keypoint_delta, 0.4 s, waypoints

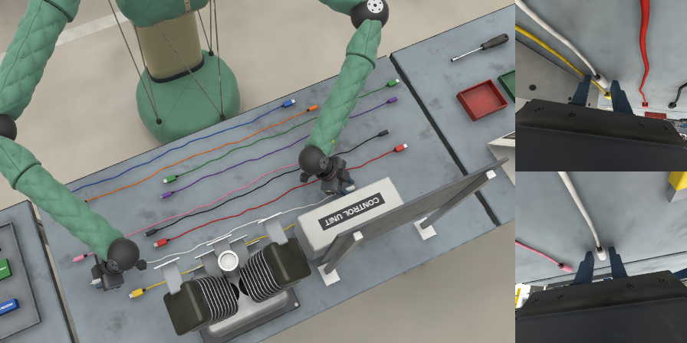R -466 1504 210, -53 82 -20, 36 0 -93, 27. L 301 1503 502, 62 77 -15, 24 0 97, 36. Base. Camera 2401, 1 94 35, 100 -1 0

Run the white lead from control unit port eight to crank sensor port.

R500500501511500474491500525 L500500500500500500500500500
